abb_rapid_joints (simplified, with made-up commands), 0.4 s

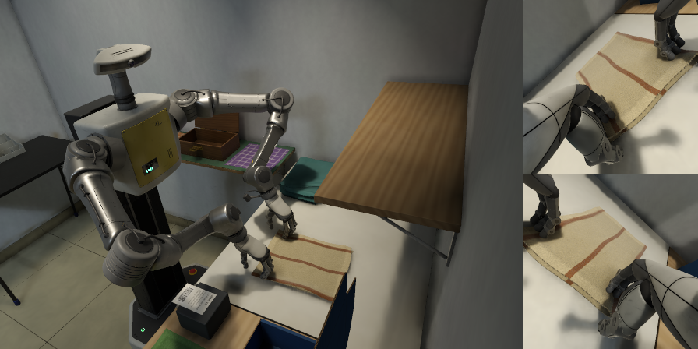R joints 66 42 -100 120 30 -70 101, 523 -62 29, -17 -3 -98, 97 15 -18, 50, tips 13 18 134, 25 84 135, 6 84 136, -12 84 131. L joints 73 52 -114 124 23 -60 109, 514 141 27, -16 2 -99, -98 13 17, 50, tips 13 -18 134, 25 -83 136, 6 -84 135, -11 -85 131. Torso joints 727. Base. Camera 1002 -753 904, -44 74 -52, 88 46 -10
T_ROB_R: MoveAbsJ [66.0,42.4,-99.6,120.1,29.5,-70.2,100.8], v10, fine, tool0;
T_ROB_R: g_MoveTo 49.6;
T_ROB_R: Set_thumb [13.2,17.8,134.3];
T_ROB_R: Set_index [24.9,83.6,135.4];
T_ROB_R: Set_middle [6.0,83.6,135.7];
T_ROB_R: Set_ring [-11.5,84.4,131.2];
T_ROB_L: MoveAbsJ [73.1,52.4,-113.9,124.4,23.0,-59.7,108.7], v10, fine, tool0;
T_ROB_L: g_MoveTo 49.7;
T_ROB_L: Set_thumb [13.2,-17.7,133.8];
T_ROB_L: Set_index [24.9,-83.4,135.8];
T_ROB_L: Set_middle [6.5,-83.9,135.2];
T_ROB_L: Set_ring [-11.2,-84.5,131.2];
Set_torso [727.1];
Set_base [0.0,0.0,0.0];

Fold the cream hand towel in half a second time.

T_ROB_R: MoveAbsJ [66.0,42.4,-99.6,120.2,29.6,-70.2,100.8], v10, fine, tool0;
T_ROB_R: g_MoveTo 49.0;
T_ROB_R: Set_thumb [13.0,17.6,134.3];
T_ROB_R: Set_index [25.0,83.7,135.4];
T_ROB_R: Set_middle [6.6,83.5,134.7];
T_ROB_R: Set_ring [-10.9,84.0,131.5];
T_ROB_L: MoveAbsJ [76.5,51.5,-118.0,124.2,22.8,-57.7,111.9], v50, fine, tool0;
T_ROB_L: g_MoveTo 49.5;
T_ROB_L: Set_thumb [13.0,-17.7,133.8];
T_ROB_L: Set_index [24.9,-83.4,134.8];
T_ROB_L: Set_middle [6.5,-83.8,135.6];
T_ROB_L: Set_ring [-11.2,-84.6,131.2];
Set_base [-0.2,0.0,0.0];
